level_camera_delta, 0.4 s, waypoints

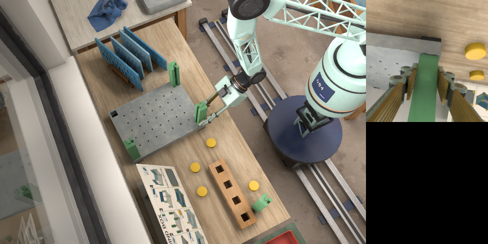R 50 1453 659, -66 68 -34, 46 1 -89, 39. Camera 1545, -2 92 40, 100 3 0

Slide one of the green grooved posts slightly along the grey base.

R515500504500501497461
